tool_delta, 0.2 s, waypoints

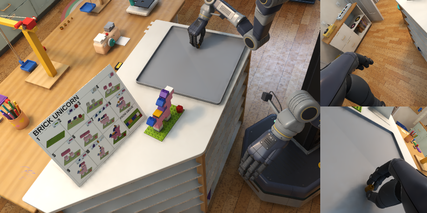R 50 1114 1291, -4 100 -7, -79 -7 -61, 7, tips 15 35 124, 24 59 126, 7 55 125, -10 40 60, -21 39 55. L 181 903 475, 0 100 0, 87 0 50, 96, tips 15 12 123, 21 -106 124, 4 -106 125, -13 -107 122, -28 -104 102. Base. Camera 1139, -11 78 62, 99 14 0

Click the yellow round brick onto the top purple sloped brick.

R500500499500500500493t501510498i499493498m500497499r500501497l500500498 L500500500500500500500 B500500500
